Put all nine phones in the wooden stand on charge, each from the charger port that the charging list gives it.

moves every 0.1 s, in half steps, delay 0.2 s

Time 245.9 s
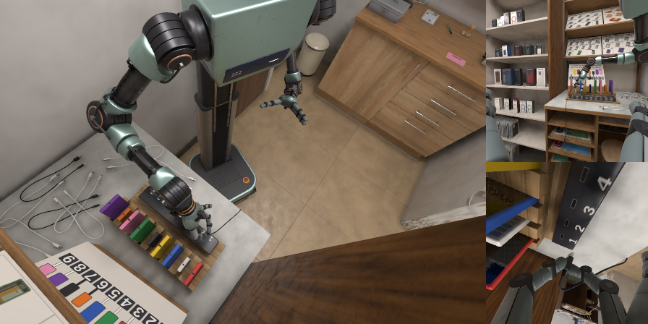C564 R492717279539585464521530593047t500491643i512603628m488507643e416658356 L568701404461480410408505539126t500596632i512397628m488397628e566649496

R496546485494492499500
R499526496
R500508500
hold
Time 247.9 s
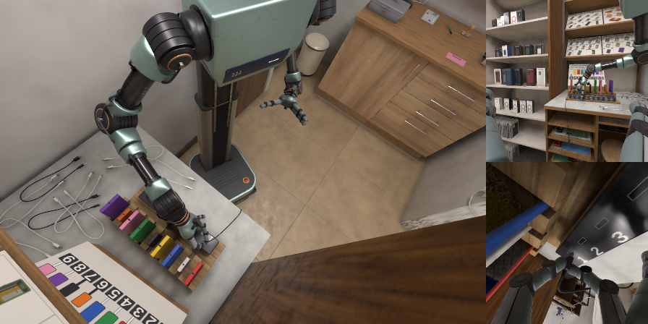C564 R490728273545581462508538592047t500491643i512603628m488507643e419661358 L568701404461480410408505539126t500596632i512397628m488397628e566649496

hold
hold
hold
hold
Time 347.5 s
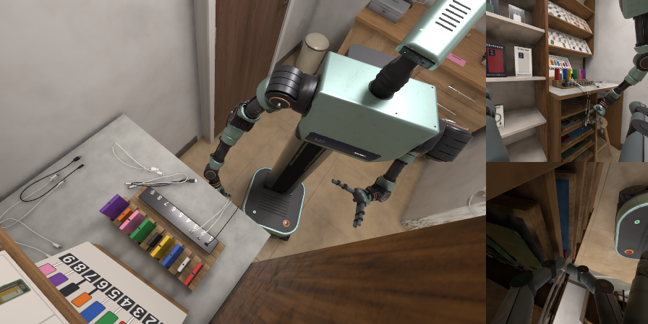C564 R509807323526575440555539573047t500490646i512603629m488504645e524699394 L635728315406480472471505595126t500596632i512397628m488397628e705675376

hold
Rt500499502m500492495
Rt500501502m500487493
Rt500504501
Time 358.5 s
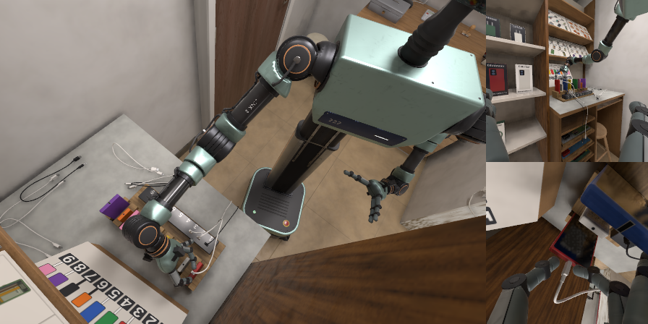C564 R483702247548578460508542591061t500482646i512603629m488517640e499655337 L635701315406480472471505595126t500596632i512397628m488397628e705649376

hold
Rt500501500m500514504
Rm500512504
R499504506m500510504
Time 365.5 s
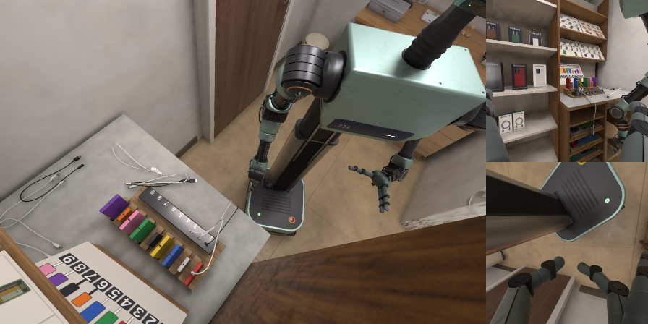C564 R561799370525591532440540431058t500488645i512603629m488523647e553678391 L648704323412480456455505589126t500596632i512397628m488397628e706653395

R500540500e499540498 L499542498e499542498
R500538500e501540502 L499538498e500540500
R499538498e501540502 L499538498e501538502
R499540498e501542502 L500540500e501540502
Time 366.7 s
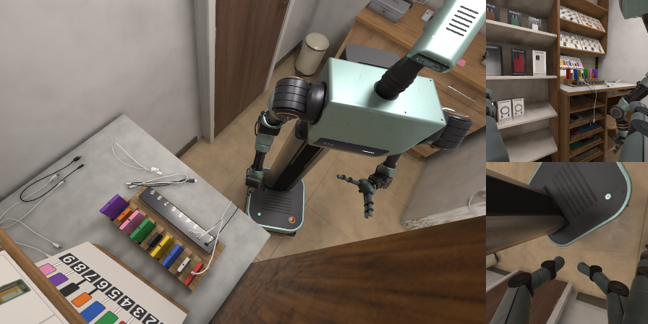C564 R561823370525591532440540431058t500488645i512603629m488523647e553702392 L648729324412480456455505589126t500596632i512397628m488397628e706677395

R499500498500498500500
R495498494494488499500
R493496488487474497500
R486494480479458497500
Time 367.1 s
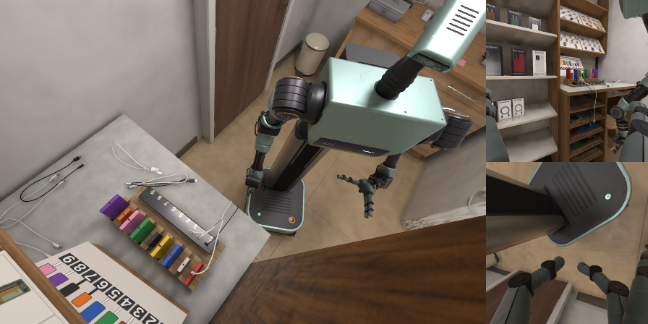C564 R561823370524591532440540431058t500488645i512603629m488523647e553702391 L648729323412480456455505589126t500596632i512397628m488397628e706677395

R479490468475446498500
R476486462475442498500
R474484456473438499500
R472484461473438502500
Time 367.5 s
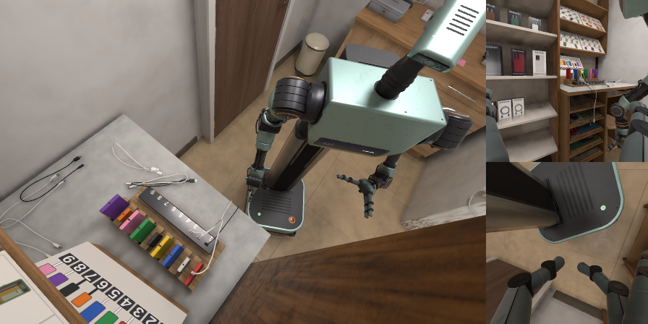C564 R558822366519595527459532415058t500488645i512603629m488523647e554701394 L648729323412480456455505589126t500596632i512397628m488397628e706677395

R473484465475436505500
R477484469477436506500
R478484474478438508500
R478482477481438511500
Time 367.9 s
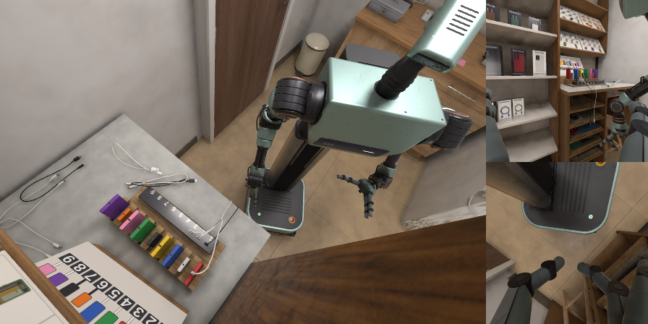C564 R551819356508599512510511401058t500488645i512603629m488523647e555699398 L648729323412480456455505589126t500596632i512397628m488397628e706677395

R478480479482436513500
R481480480483436514500
R481478480483436517500
R482476476484436518500
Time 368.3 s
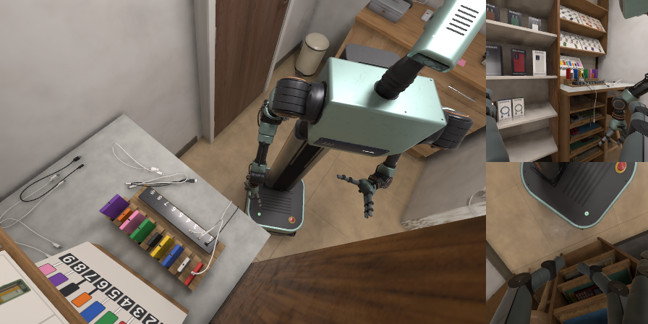C564 R547815351498600498554500416058t500488645i512603629m488523647e556696403 L648729323412480456455505589126t500596632i512397628m488397628e706677395

R481474474485436520500
R480474470488436523500
R478474464488438523500
R471474449491440523500
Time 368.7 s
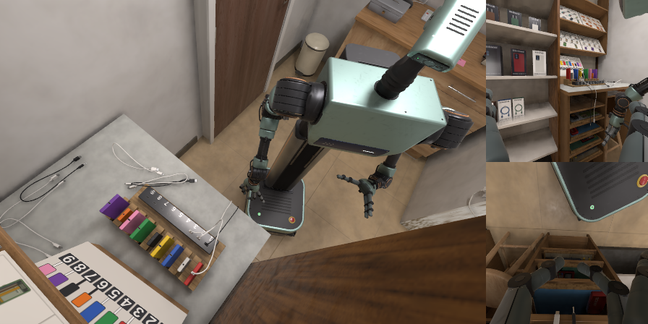C564 R543810346490598485584501446058t500488645i512603629m488523647e556693408 L648729324412480456455505589126t500596632i512397628m488397628e706677395

R460476437492446522500
R452484423493460516500
R452496423496478511500
R458502436499490506500
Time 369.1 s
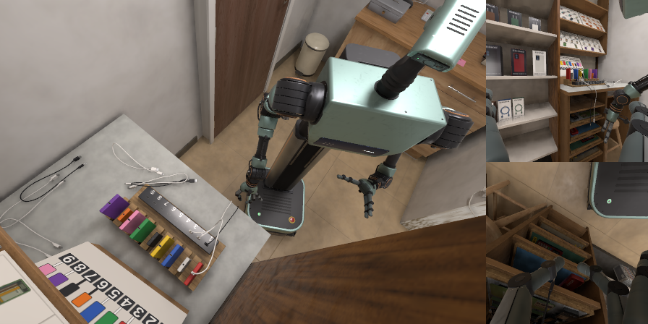C564 R537805337483594471598514489058t500488645i512603629m488523647e554693408 L648729324412480456455505589126t500596632i512397628m488397628e706677395

R469502456
R484500477
R496500495
hold
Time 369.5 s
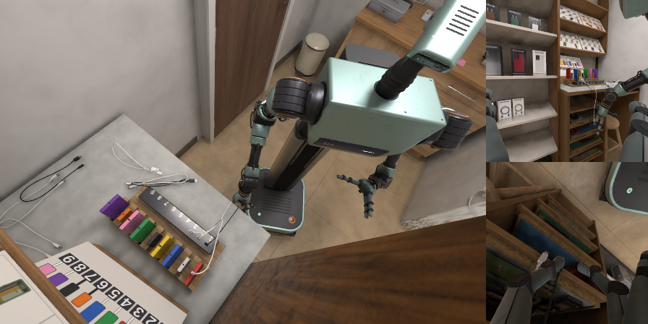C564 R527804321482592466598521504058t500488645i512603629m488523647e547698400 L648729323412480456455505589126t500596632i512397628m488397628e706677395

hold
Rt500503501m500498500
hold
hold
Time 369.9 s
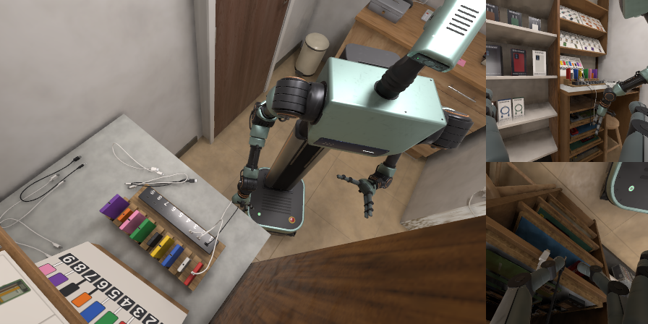C564 R526804320482592466598521504058t500488645i512603629m488523647e547698400 L648729324412480456455505589126t500596632i512397628m488397628e706677395

Rt500501500
hold
hold
hold
hold
hold
Rm500497500
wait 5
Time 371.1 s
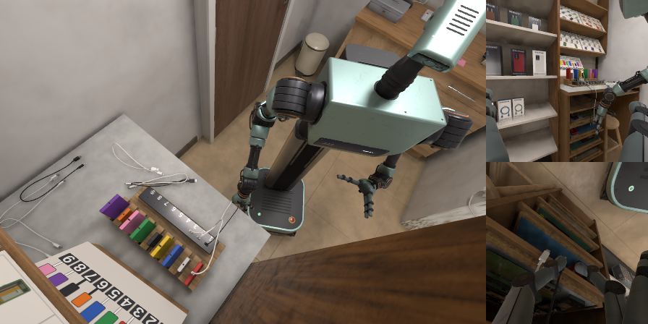C564 R526804320482592466598521504053t500491646i512603629m488518647e547698400 L648729323412480456455505589126t500596632i512397628m488397628e706677395

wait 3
R491508489499496498500
R485514479497492497500
R484514477
R488512479499498498500
R491510479500498500500
R493506482
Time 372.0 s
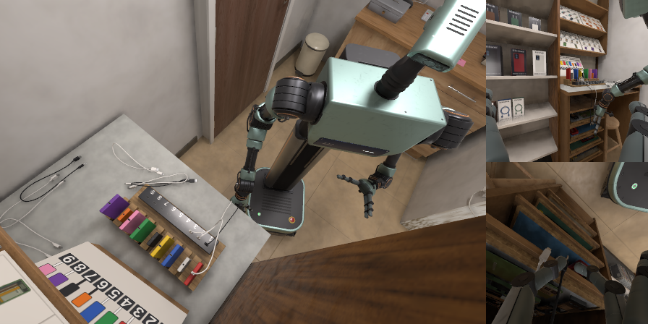C564 R524806317484592464598520507053t500491646i512603629m488518647e544700396 L648729323412480456455505589126t500596632i512397628m488397628e706677395

R497504490
hold
hold
hold
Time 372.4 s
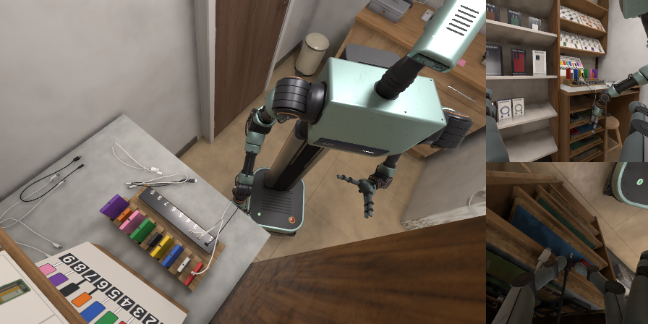C564 R522808313484592464598520508053t500491646i512603629m488518647e543701392 L648729323412480456455505589126t500596632i512397628m488397628e706677395

hold
hold
Rm500488499
hold
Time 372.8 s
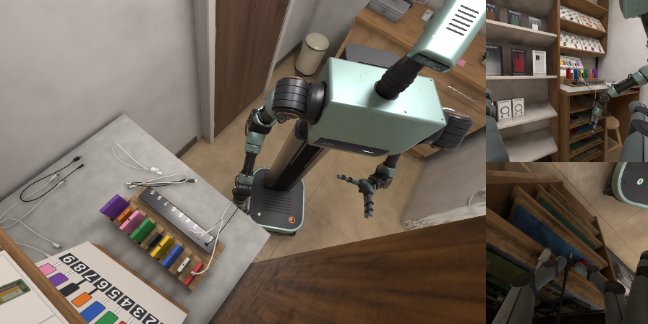C564 R522808313484592464598520508053t500491646i512603629m488518647e543701392 L648729323412480456455505589126t500596632i512397628m488397628e706677395

hold
Rm500493499
Rt500502499m500491498
Rt500504498m500489496
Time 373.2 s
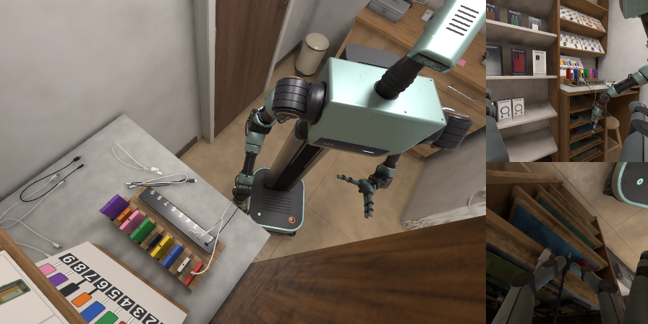C564 R522808313484592464598520508049t500490646i512603629m488509647e543701392 L648729323412480456455505589126t500596632i512397628m488397628e706677395

Rt500507496m500488494
Rt500510494
Rt500512493m500489494
hold
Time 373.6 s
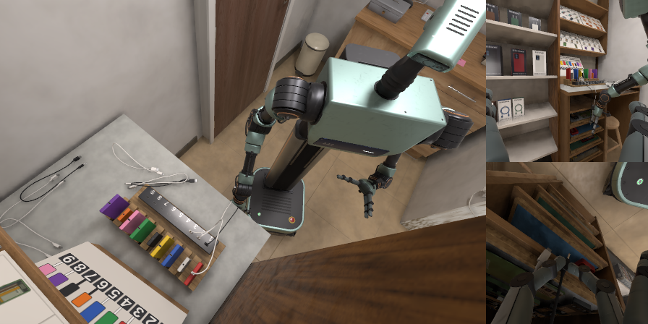C564 R522808313484592464598520508048t500489646i512603629m488506646e543701392 L648729323412480456455505589126t500596632i512397628m488397628e706677395

hold
hold
hold
Rt500499502m500490494
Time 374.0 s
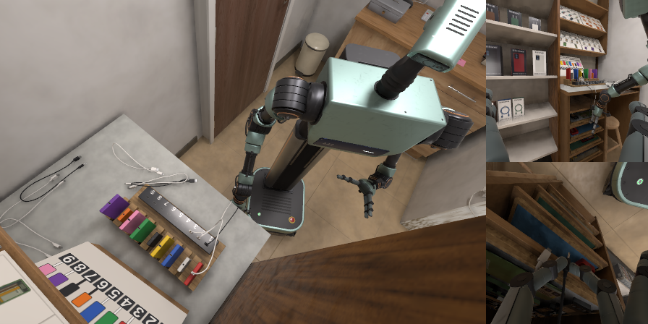C564 R522808313484592464598520508046t500492644i512603629m488508646e543701392 L648729323412480456455505589126t500596632i512397628m488397628e706677395

Rt500501503m500487493
Rt500504501
Rt500510497m500489494
Rt500514493m500489494
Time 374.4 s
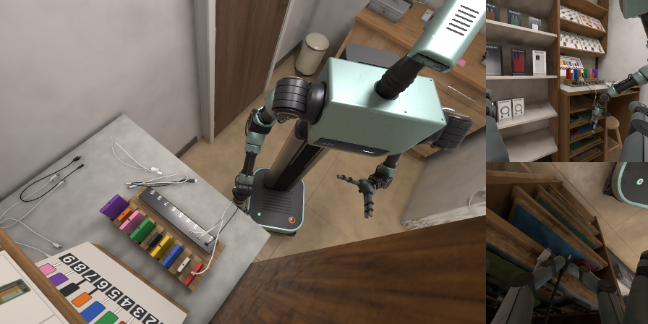C564 R522808313484592464598520508049t500488647i512603629m488506644e543701392 L648729323412480456455505589126t500596632i512397628m488397628e706677395

hold
Rt500512493m500488493
hold
hold
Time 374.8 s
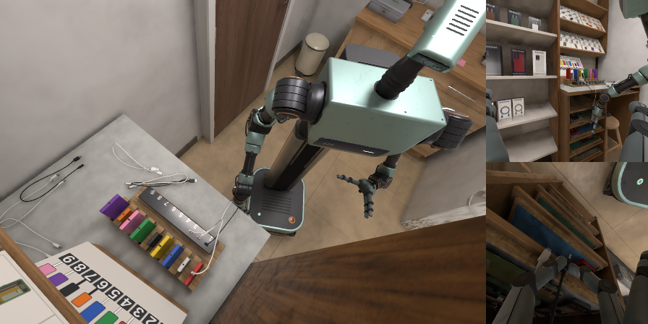C564 R522808313484592464598520508047t500491646i512603629m488507645e543701392 L648729323412480456455505589126t500596632i512397628m488397628e706677395

hold
R509488514
R516476526
R517466533
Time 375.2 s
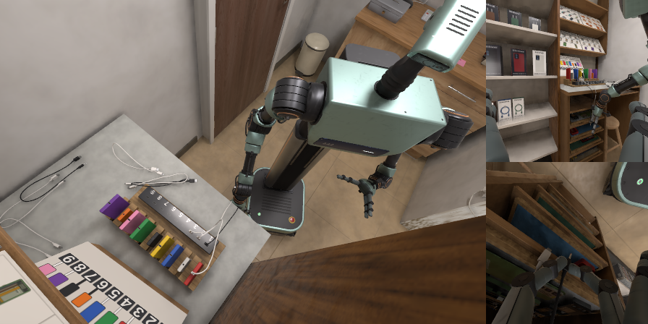C564 R522808313484592464598520508046t500492645i512603629m488507644e543701392 L648729323412480456455505589126t500596632i512397628m488397628e706677395

R514460535
R505450540
R498446541
R497454534
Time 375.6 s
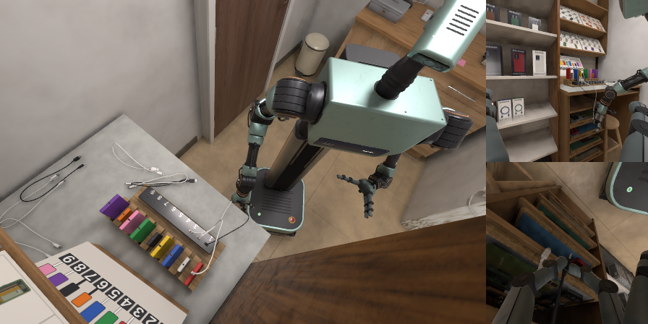C564 R526800321484592464598520508046t500492645i512603629m488507644e545697402 L648729323412480456455505589126t500596632i512397628m488397628e706677395

R496466524
R499482511
hold
hold
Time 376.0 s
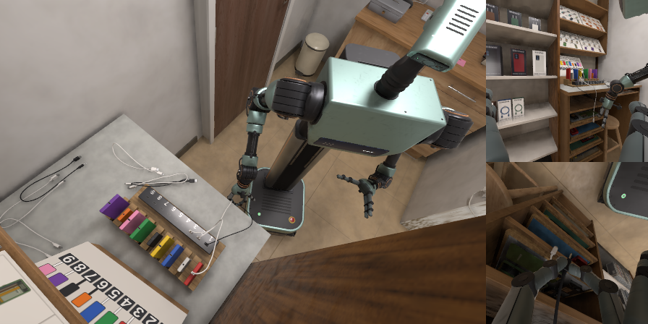C564 R525791328484592464598520508046t500492645i512603629m488507644e542690412 L648729324412480456455505589126t500596632i512397628m488397628e706677395

R499500498
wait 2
R499500498
hold
R499500498
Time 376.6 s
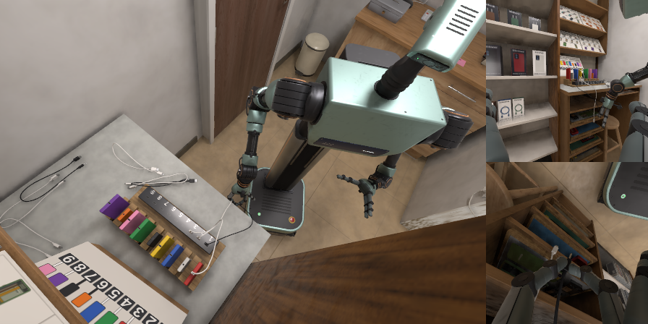C564 R525791328484592464598520508046t500492645i512603629m488507644e542689412 L648729324412480456455505589126t500596632i512397628m488397628e706677395

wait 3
R500492500e500492500 L499492498e500492500
R500478500e500478500 L499478498e500478500
R499464498e500464500 L500464500e500464500
R499452498e498456501 L500452500e504454502
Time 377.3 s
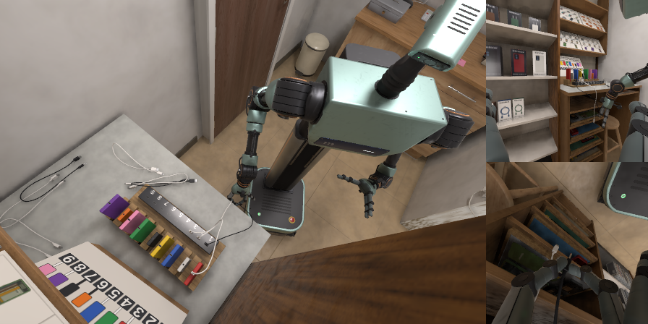C564 R525789328484592464598520508046t500492645i512603629m488507644e542689412 L648728323412480456455505589126t500596632i512397628m488397628e706676395

R499446498e497452505 L500446500e505448503
R500448500e498454504 L499448498e504452502
R502458499e500458500 L499456498e500458500
R502460499e502460499 L500458500e500460500
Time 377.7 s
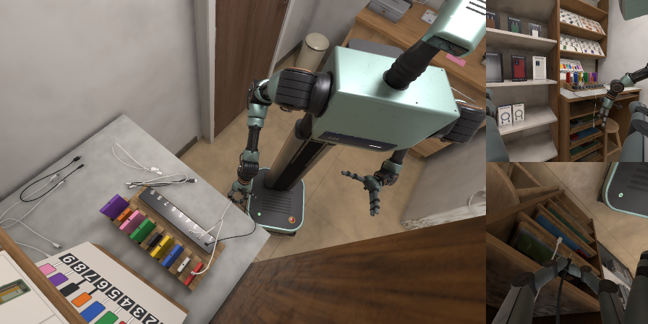C564 R525779328484592464598520508046t500492645i512603629m488507644e541680413 L648717324412480456455505589126t500596632i512397628m488397628e707667396

R499460498e502460499 L500460500e499460498
R500460500e500460500 L499460498e499460498
R499458498e500458500 L499458498e499460498
R500460500e502458499 L500460500e499460498
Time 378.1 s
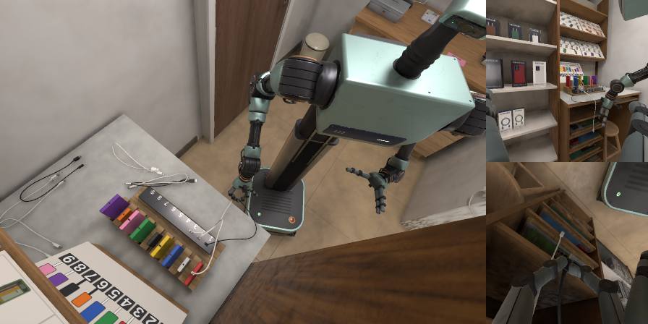C564 R525770328484592464598520508046t500492645i512603629m488507644e541671413 L648709324412480456455505589126t500596632i512397628m488397628e707658396

R500470500e503464495 L502470499e493468495
R499482498e503478495 L500484497e495482497
R500494497
hold
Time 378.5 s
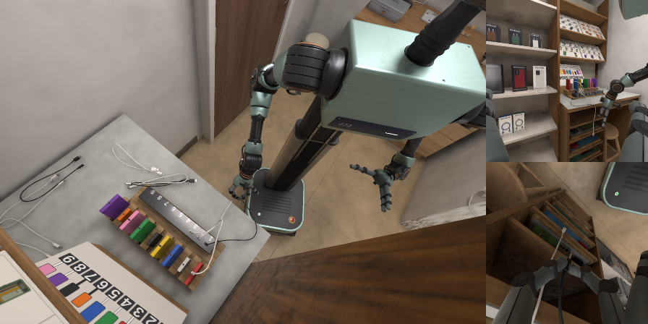C564 R525763328484592464598520508046t500492645i512603629m488507644e541662412 L648701324412480456455505589126t500596632i512397628m488397628e706649395

hold
hold
R500496503
R503480513
R502462524
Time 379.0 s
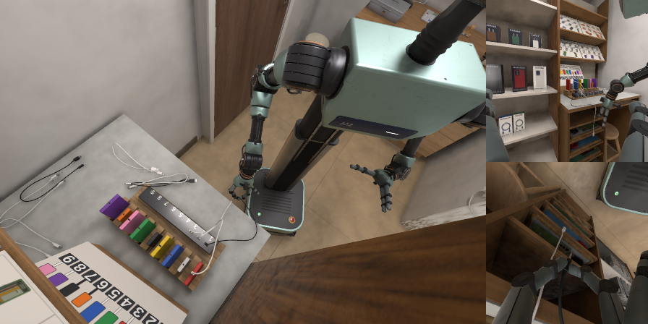C564 R525762328484592464598520508046t500492645i512603629m488507644e542661412 L648701323412480456455505589126t500596632i512397628m488397628e706649395

R484444534506502501500
R462432539508506501500
R448432525507508499500
R443438506506510498500
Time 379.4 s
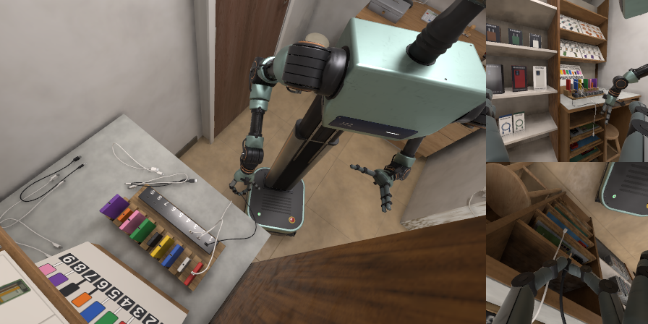C564 R525757332484592465598520508046t500492645i512603629m488507644e538655418 L648701323412480456455505589126t500596632i512397628m488397628e706649395

R450438487503512497500
R463434474503514497500
R476430465502514496500
R487424459500512497500
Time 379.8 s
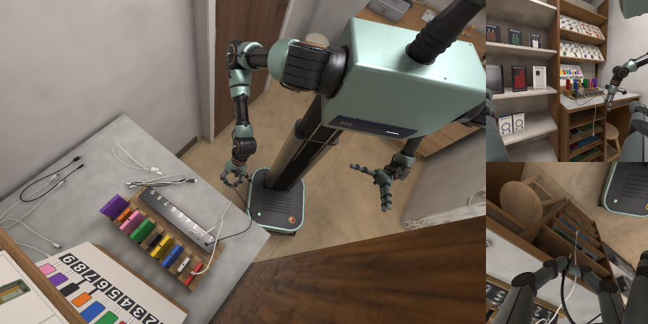C564 R513740336483594471598518501046t500492645i512603629m488507644e513642418 L648701324412480456455505589126t500596632i512397628m488397628e706649395

R493420454504508502500
R492418450508502506500
R479416447513494515500
R465420448516486523500
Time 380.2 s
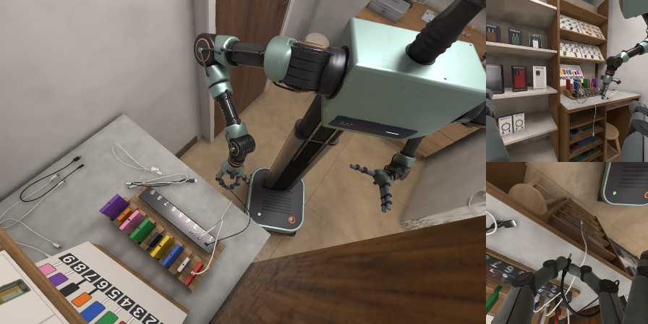C564 R509724328482595474598517493046t500492645i512603629m488507644e490630405 L648701324412480456455505589126t500596632i512397628m488397628e706649395

R455420449520478527500
R450422453521472529500e469456425
R446424451523470525500e473442426 L501498502
R447430448524468519500e480444439
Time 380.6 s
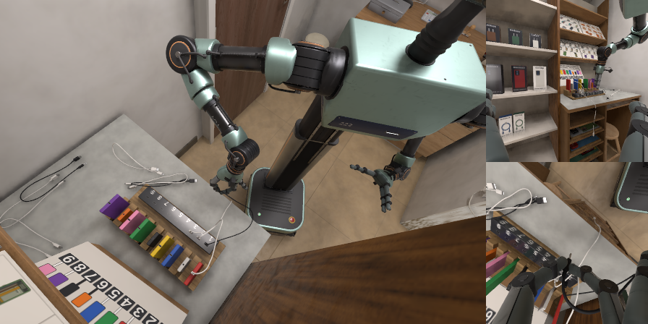C564 R502707317470594483595531505046t500492645i512603629m488507644e476619383 L648701323412480456455505589126t500596632i512397628m488397628e706649395

R452440436519466510500e489444452
R457450424512466498500e496484480
R466462412501468486500e502514499
R473474405491472479500e506546511
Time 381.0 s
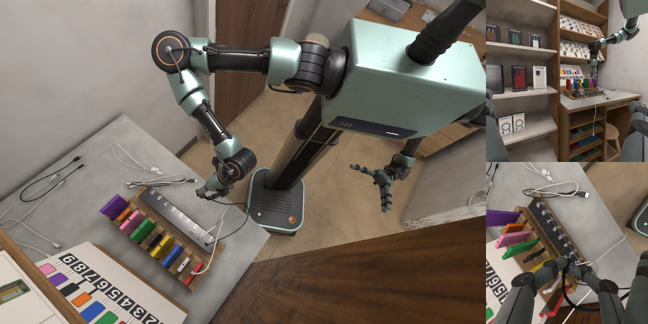C564 R492693307460591489586541530046t500492645i512603629m488508644e471606369 L648701323412480456455505589126t500596632i512397628m488397628e706649395

R476482403479476478500e508556506
R478488401473480481500e515564506
R472490401470482483500
R466496403469486484500
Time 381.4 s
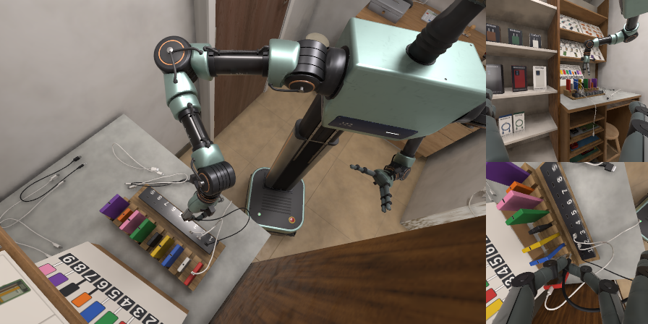C564 R484685285476595478581532549046t500492645i512603629m488508644e472614370 L648701323412480456455505589126t500596632i512397628m488397628e706649395

R464514413473490489500
R467536423478494492500
R482564447486496496500
R496582467493496498500
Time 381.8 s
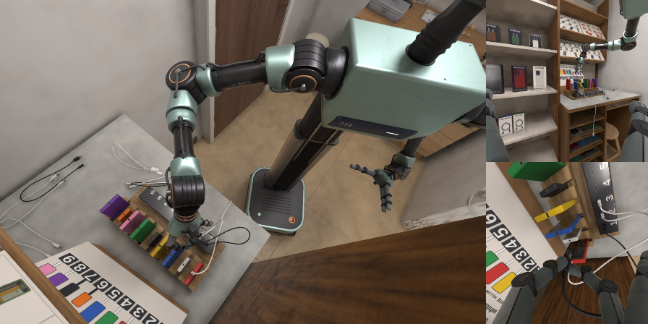C564 R478684266490591459579532552046t500492645i512603629m488508644e478633368 L648701323412480456455505589126t500596632i512397628m488397628e706649395

R504572486
R507552499501500502500
R505528503
hold
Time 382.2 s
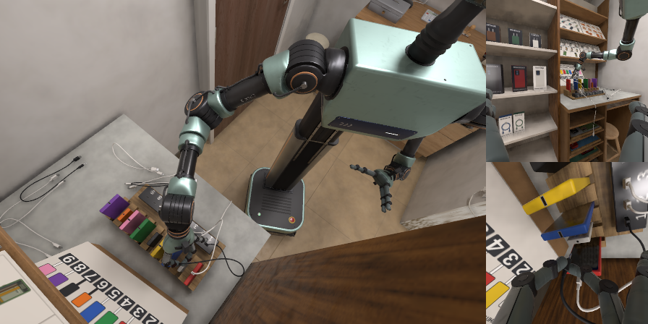C564 R475700255495587451579533552046t500492645i512603629m488508644e489651362 L648701323412480456455505589126t500596632i512397628m488397628e706649395

hold
hold
hold
hold
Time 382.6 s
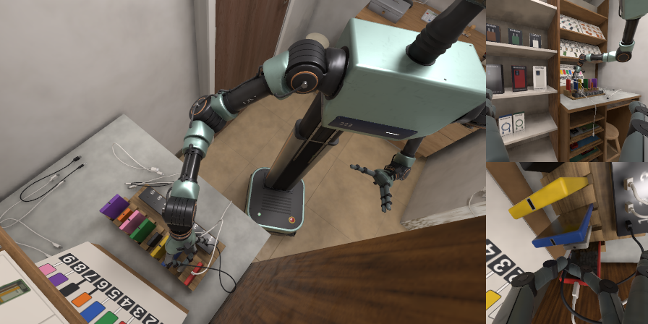C564 R475704255495588452579533552046t500492645i512603629m488508644e491653361 L648701323412480456455505589126t500596632i512397628m488397628e706649395

R503496503
hold
hold
R501498502
